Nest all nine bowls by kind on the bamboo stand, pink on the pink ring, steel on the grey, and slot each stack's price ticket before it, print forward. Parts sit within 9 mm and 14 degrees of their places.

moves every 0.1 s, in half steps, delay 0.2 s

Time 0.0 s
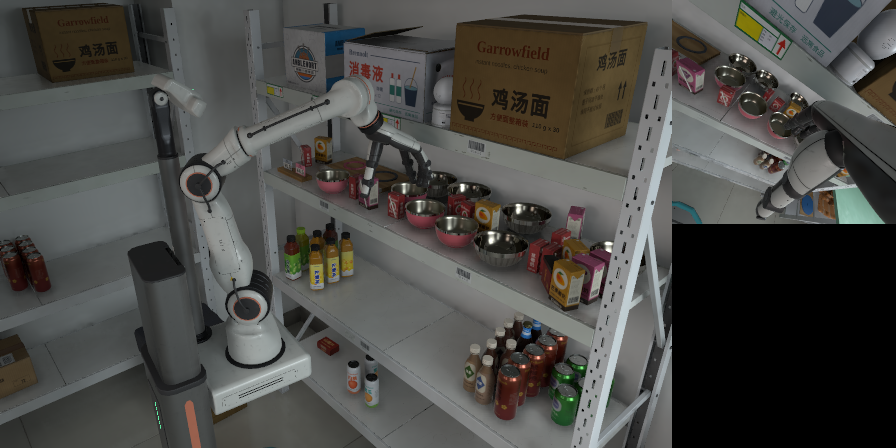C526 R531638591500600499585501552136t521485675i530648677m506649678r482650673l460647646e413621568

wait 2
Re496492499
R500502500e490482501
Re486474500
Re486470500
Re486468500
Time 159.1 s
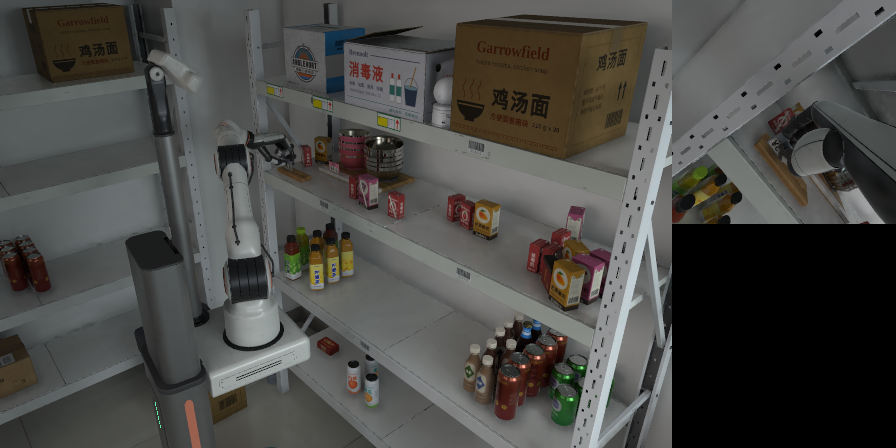C526 R441686770547587512554461574000t527580666i532600680m506596678r486557594l469555584e419634633

Rm500495499
Rt499501500i499495500m500494499
Rt499502500i499494499m500495498
Rm500496498
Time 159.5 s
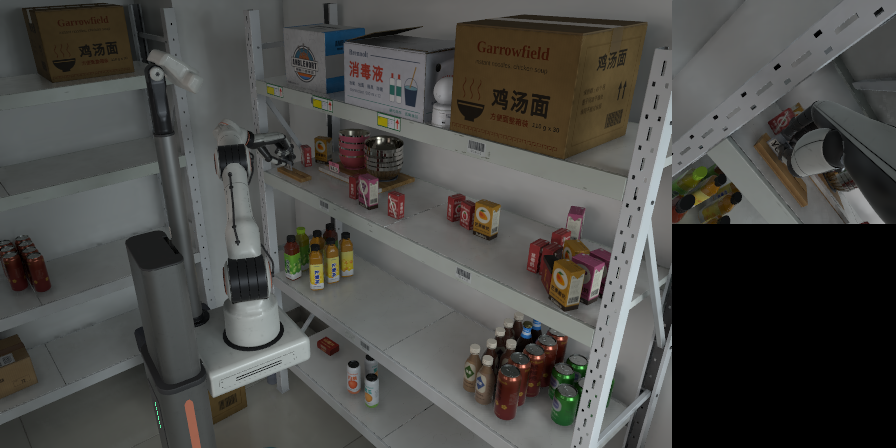C526 R441686770547587512554461574000t526578667i531597681m505592678r486557594l469555584e419634633

Rm500498498
hold
R499492497
R501486498
R501476498
R502472497
R501476496
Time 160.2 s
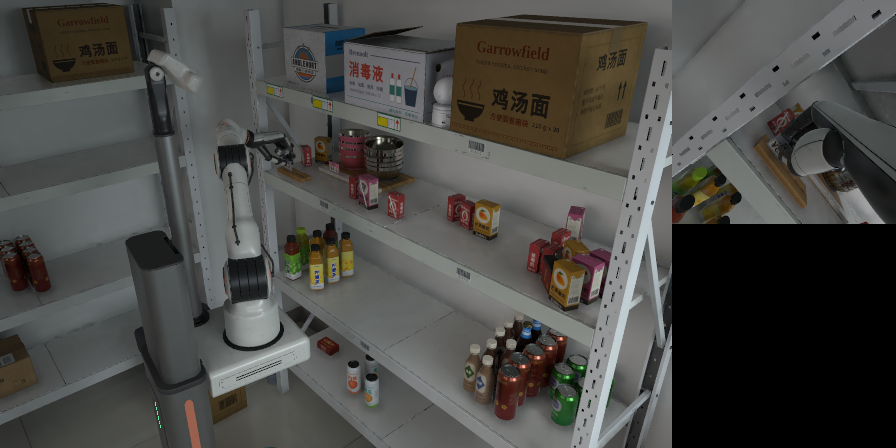C526 R441684770547587512554461574000t526578668i531596680m505593677r486557594l469555584e419634633

R499484497
R499492497
hold
hold
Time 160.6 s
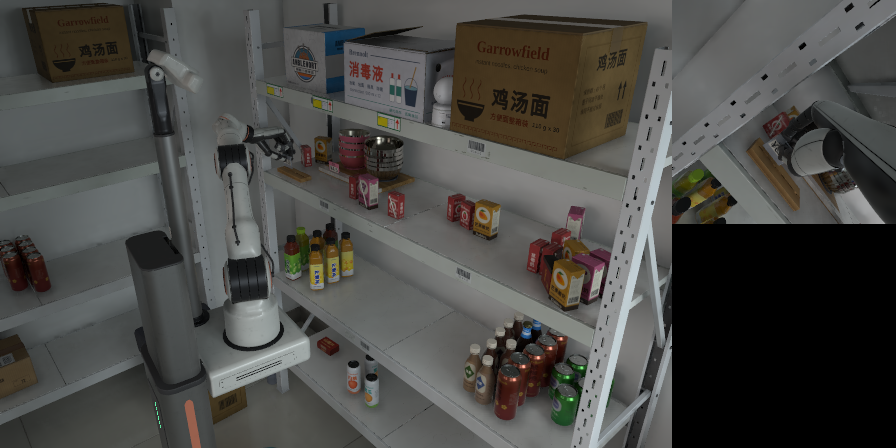C526 R441680770547587512554461574000t526578668i531596680m505593677r486557594l469555584e419634633

R504480493
R511462491
R525446481501500498500
R536444471
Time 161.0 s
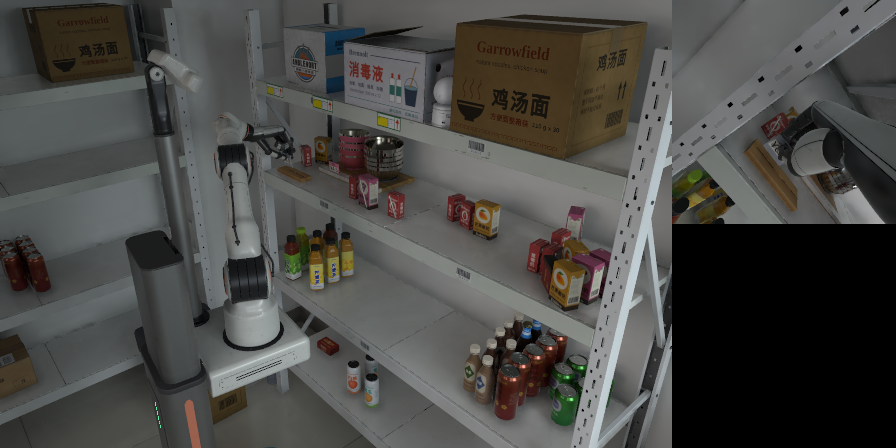C526 R442677770547587512554461574000t526578668i531596680m505593677r486557594l469555584e420633632

R554448459499500497500
R570458448499500494500
R580468441499500494500
R583476437499500494500
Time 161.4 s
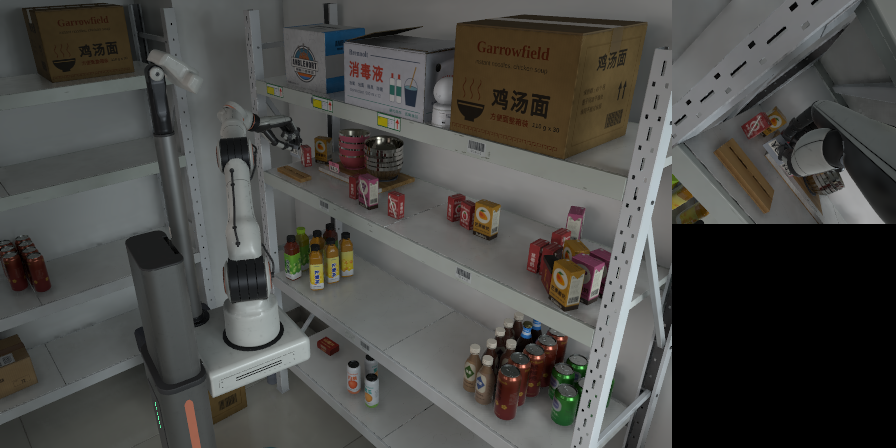C526 R453666762550586512553459574000t526578668i531596680m505593677r486557594l469555584e425624623

R585482437499500494500
R587486438496502495500
R587492438496502495500
R584498438496500495500
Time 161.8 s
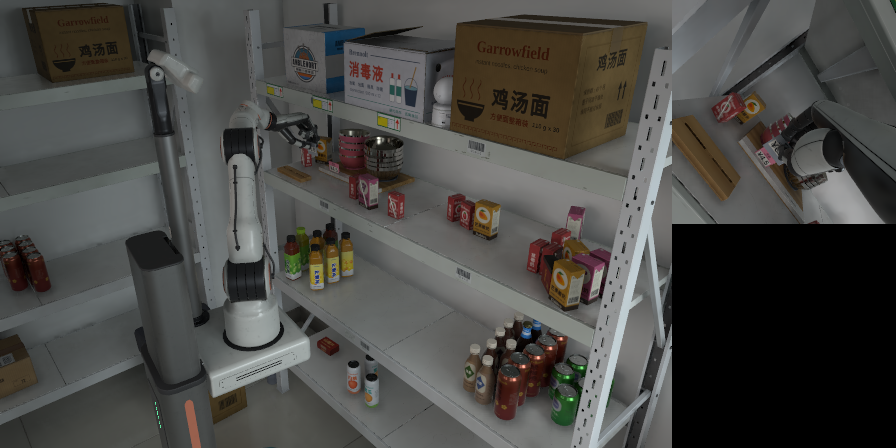C526 R472662749553584511551458575000t526578668i531596680m505593677r486557594l469555584e431614609

R585504437496500495500
R587508438498502496500
R588514441496502495500
R584520443496502495500
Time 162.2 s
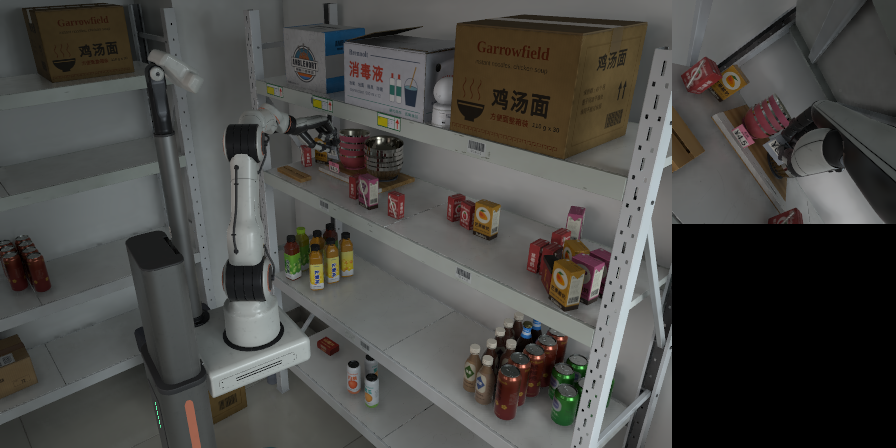C526 R491663736556582509550458576000t526578668i531596680m505593677r486557594l469555584e436609598

R576530450495502497500
R567540461
R551544474497500498500
R535544483
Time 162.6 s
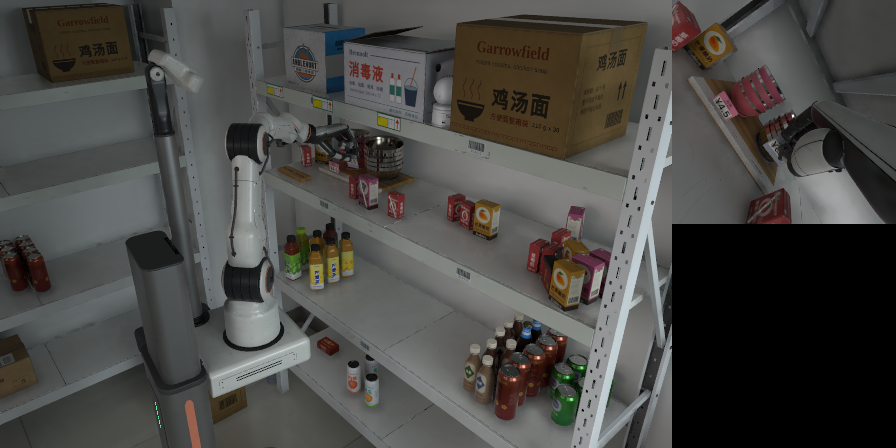C526 R507670726558582506549459577000t526578668i531596680m505593677r486557594l469555584e439607592

R520534492498500499500
R511524495
R505510496
hold
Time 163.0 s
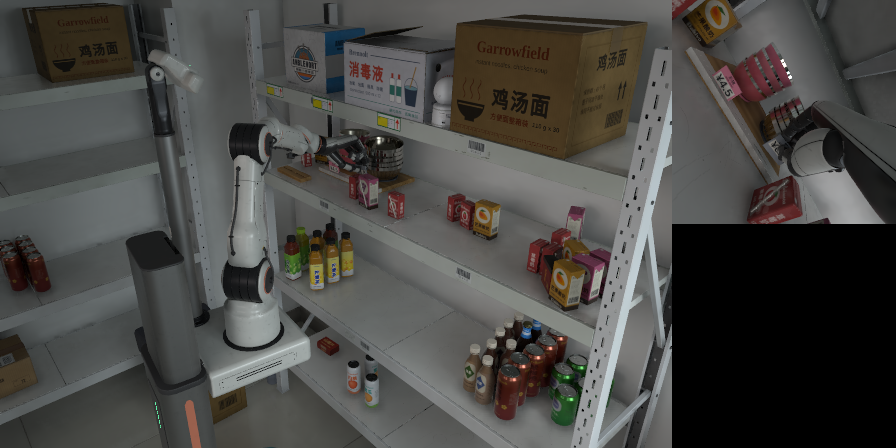C526 R513678724558581505549460578000t526578668i531596680m505593677r486557594l469555584e440608594

hold
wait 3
R498504499499500502500
R498508499
R498510499497502501500
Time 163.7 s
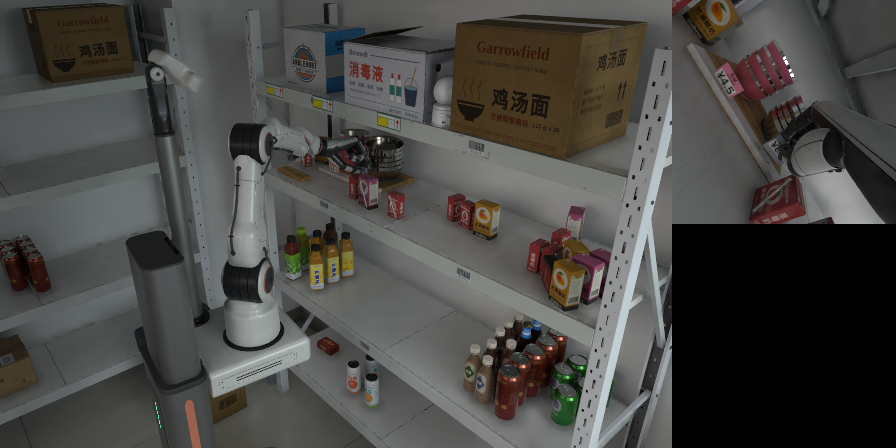C526 R513678724558581505549460578000t526578668i531596680m505593677r486557594l469555584e440608594

R498506496497502501500
R499504497
R501502496499500502500
hold
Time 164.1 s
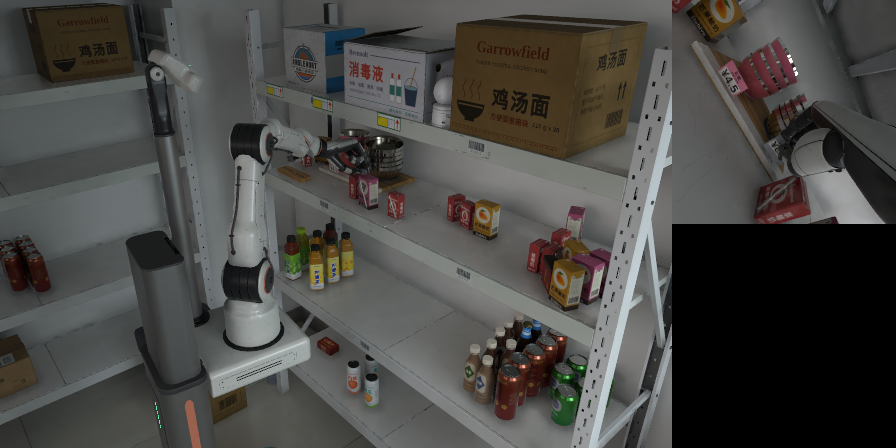C526 R513680724557582503550462578000t526578668i531596680m505593677r486557594l469555584e440608595

hold
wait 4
R499500497
R500500500
R498500503
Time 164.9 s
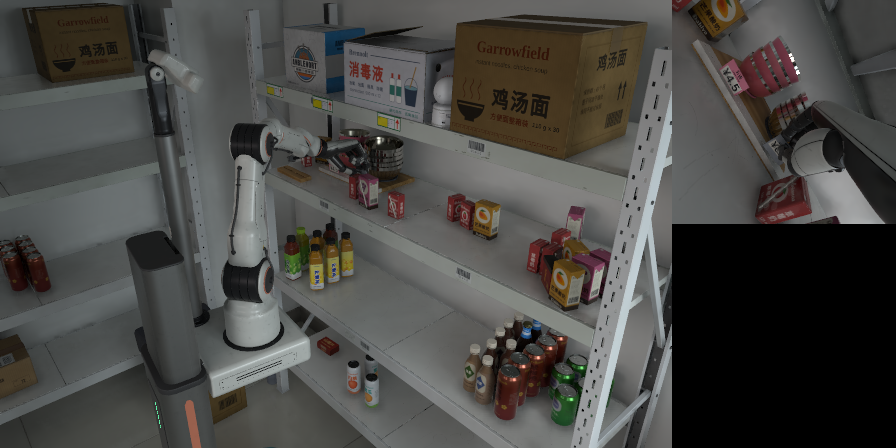C526 R513681724557582503550463578000t526578668i531596680m505593677r486557594l469555584e440608595

R498500503
R498500503
R498500503
R497500505
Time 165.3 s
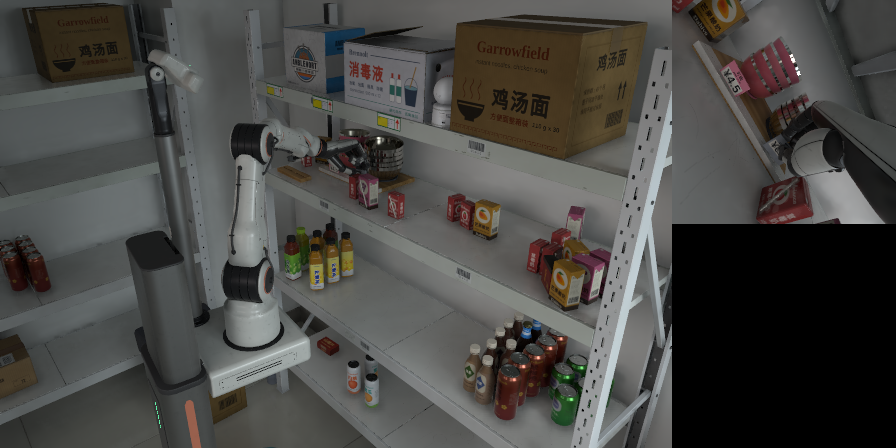C526 R513681725557582503550463578000t526578668i531596680m505593677r486557594l469555584e441609596

R498500503
R499500504
R499498504t501502498m501501501
R498498503t501503497
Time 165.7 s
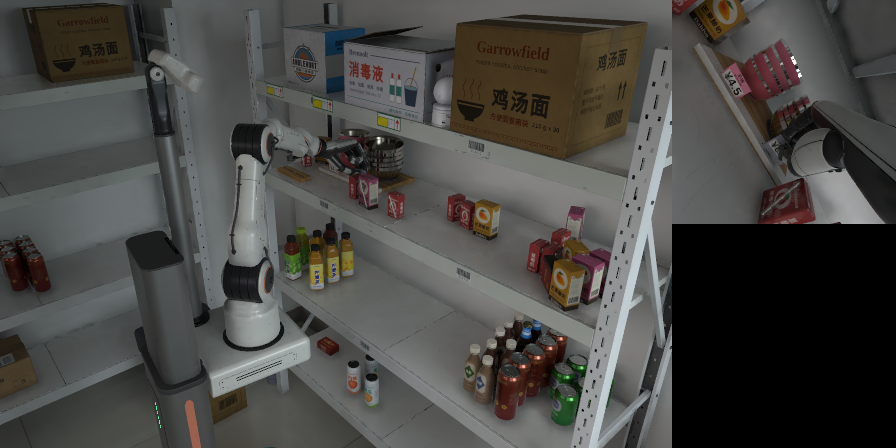C526 R512682726557582503550463578000t526578668i531596680m505593677r486557594l469555584e441609598

Rm501501501
Rt501504497
Rt501505497m500499500
Rt501506498
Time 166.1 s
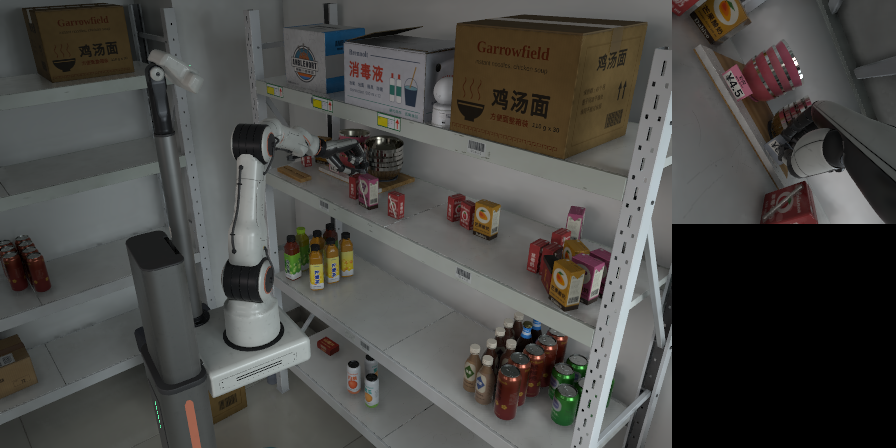C526 R512682727557582503550463578000t526578667i531596680m506594679r486557594l469555584e441610599

R499496497
R496496499502498504500
R494498501502498508500
R499502497504498512500t500501499m499498498
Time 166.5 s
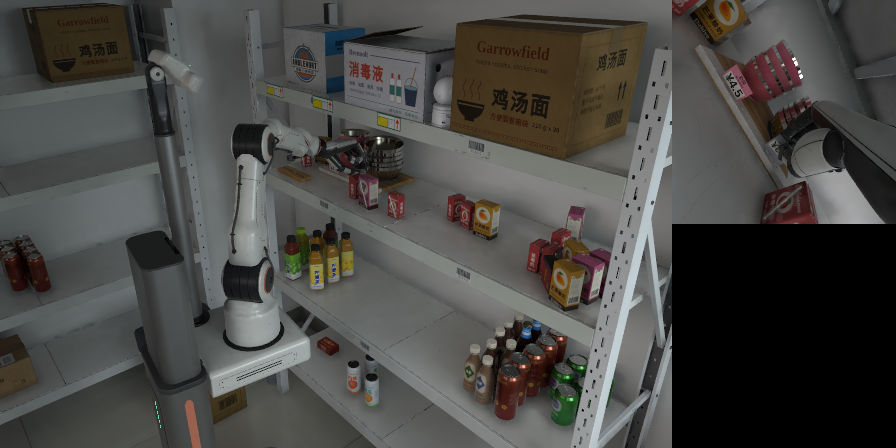C526 R512682728557582503550463578000t526579667i531596680m506595679r486557594l469555584e441609598

R503506495507498514500t500500499
R506506492510498514500t499499500m499497498
R506506492510500514500
R507506490509500511500t499502500m500498500
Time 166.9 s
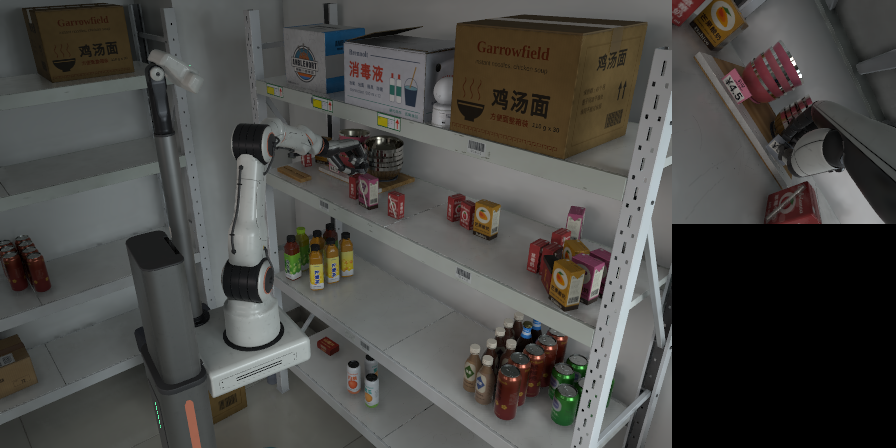C526 R512683728549587507552464578000t526578667i531597680m505594677r486557594l469555584e441609596

R503508492506498506500t500504499m501498501
R502510494
R501510496502500501500
hold
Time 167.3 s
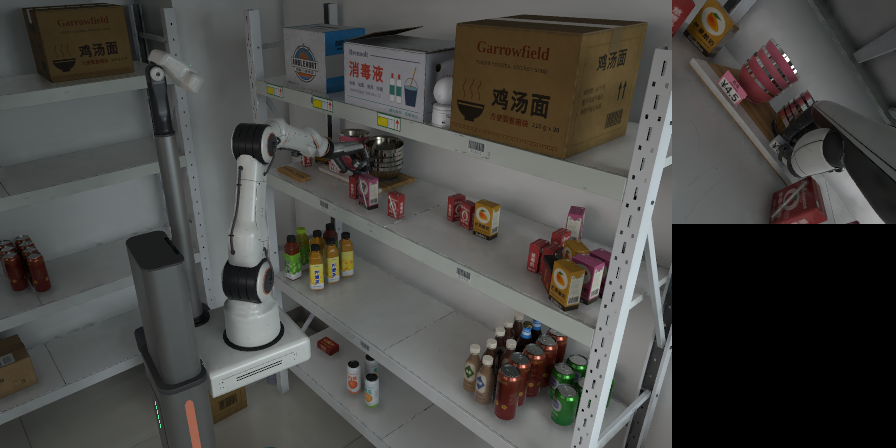C526 R513684727543589512554464576000t526578668i531597680m505593678r486557594l469555584e442608595

hold
R498500496
hold
Rt500501499i500497499m500500499
Rt500501500i500499500m500499500
Rt500499500i500501500m500501500
Rt500498500i500501500m500501500
R499492497t500497501i500502500m500502500
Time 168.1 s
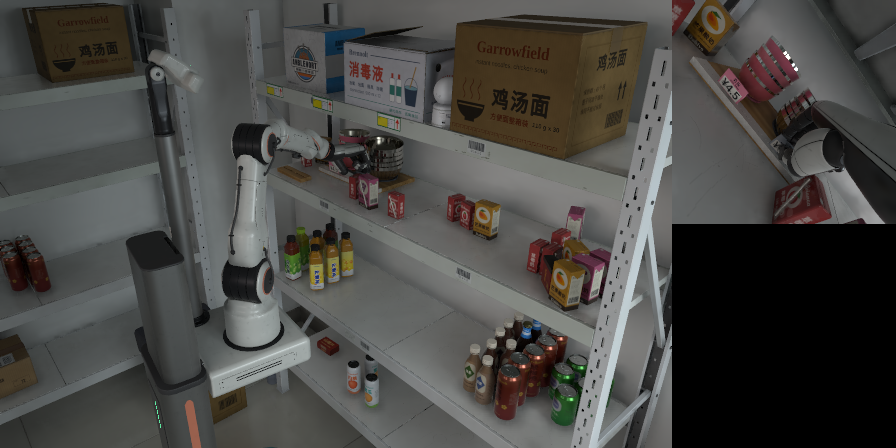C526 R513686727543589513554463576000t526578668i531599681m506594679r486557594l469555584e442608595

R499476497t500497501i499502500m500503500
R495458497t498480505i500504499m501507500
R488444497t497472506i502499498m502505499
R479438491504500498500t497472506i503495498m502501499
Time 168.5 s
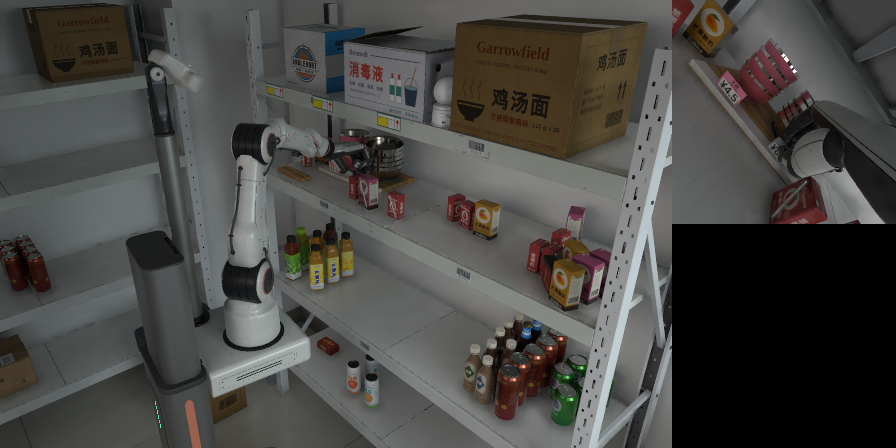C526 R512682727543589513554463576007t525572670i530601680m506599679r486557594l469555584e442608594

R473438482507500497500t498482504i502493499m502497499
R469444467508500496500t499490502m501496500
R471450450509500497500t499494501m501495500
R475458428511498498500
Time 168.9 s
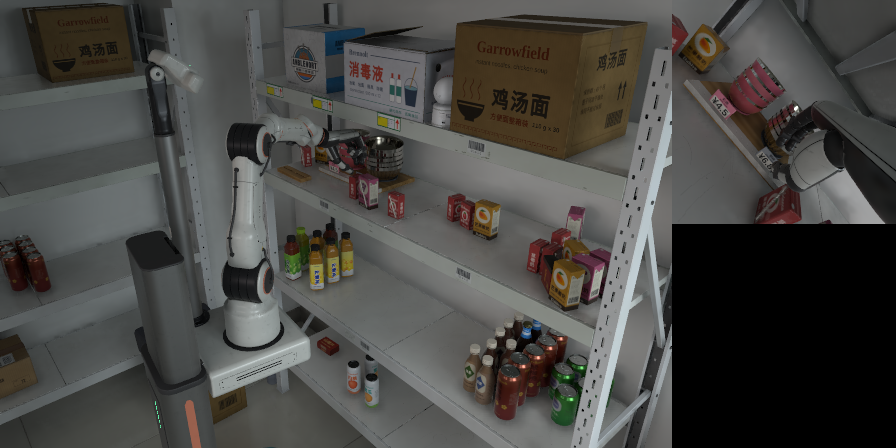C526 R507669724545588516553459574033t522543676i533595678m508598678r486557594l469555584e439606586

R480466415512498496500m500497500
R484474408512498496500
R487482412511498498500
R488488420507498500500
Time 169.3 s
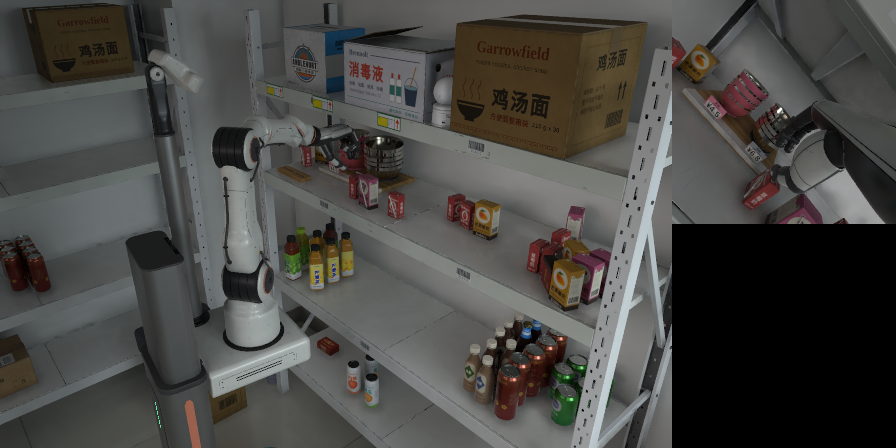C526 R502661708547584526550450570034t521540676i533595678m509594678r486557594l469555584e433604565

R490494431506498499500
R494496448504498501500
R497498462503500499500
R499498476
